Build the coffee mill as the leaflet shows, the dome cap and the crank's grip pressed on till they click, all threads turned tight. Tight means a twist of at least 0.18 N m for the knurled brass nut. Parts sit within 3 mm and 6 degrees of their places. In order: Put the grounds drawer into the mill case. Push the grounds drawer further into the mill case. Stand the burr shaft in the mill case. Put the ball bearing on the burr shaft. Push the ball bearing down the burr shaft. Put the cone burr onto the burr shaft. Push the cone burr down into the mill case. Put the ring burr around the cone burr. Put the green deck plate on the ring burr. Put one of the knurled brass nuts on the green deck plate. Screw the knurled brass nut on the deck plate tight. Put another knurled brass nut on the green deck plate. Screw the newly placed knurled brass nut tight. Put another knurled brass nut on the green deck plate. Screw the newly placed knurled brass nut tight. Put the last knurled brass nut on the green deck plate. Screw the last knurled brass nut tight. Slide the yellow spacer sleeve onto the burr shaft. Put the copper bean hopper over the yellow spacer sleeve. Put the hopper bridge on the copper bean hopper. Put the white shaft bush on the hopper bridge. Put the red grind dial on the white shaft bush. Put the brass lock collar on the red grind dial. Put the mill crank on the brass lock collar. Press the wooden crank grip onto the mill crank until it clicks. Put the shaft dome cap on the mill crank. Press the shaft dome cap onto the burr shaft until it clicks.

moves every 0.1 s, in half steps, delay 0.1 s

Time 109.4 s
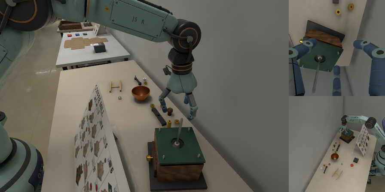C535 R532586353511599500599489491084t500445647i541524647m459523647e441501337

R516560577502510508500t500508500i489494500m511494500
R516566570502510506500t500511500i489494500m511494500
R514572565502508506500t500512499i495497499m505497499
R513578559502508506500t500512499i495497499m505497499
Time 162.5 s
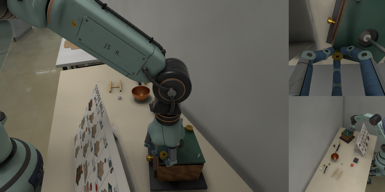C535 R512598314499600500596501472018t500485646i515509646m483510646e436495324

R502502501499608498500
R502502501499612498500
R502504499500612500500
R502504499502608499500
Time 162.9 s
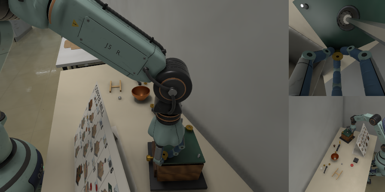C535 R513598315500600499543499410018t500485646i515509646m483510646e436495324

R502502499502610499500
R502502499500610500500
R501504498500610500500
R499502498500608500500
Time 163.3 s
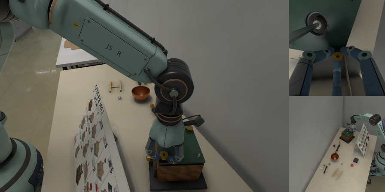C535 R513598314500600500463500407018t500486646i515509646m483510646e437495323

R499502498500608500500t500507497i489496496m510492495
R499504498500610500500t500502499i496499499m503497499
R499502498500594500500t500499500i501501500m499501500
R500502500500516500500t500497500i502502500m497502500
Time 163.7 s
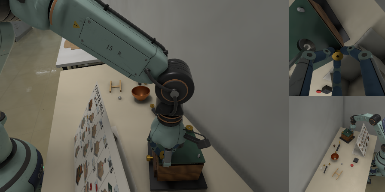C535 R514598314500600500411500455019t500485646i515509646m483510646e437495323

R501504502500436500500t500496500i503503500m496502500
R499502504500398500500
R499500502500390500500t500496500m499500500
R499500502500388500500t500496500i501500500m501499500
